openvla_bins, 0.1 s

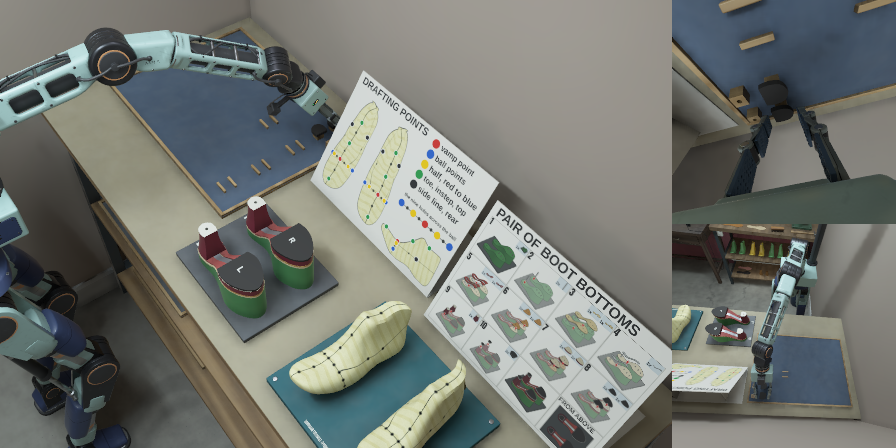R -9 -269 1864, 44 26 86, -60 -62 50, 47. Base. Camera 1323, 1 -64 -77

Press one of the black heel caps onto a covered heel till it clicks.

128 128 128 128 128 128 87 128 128 128
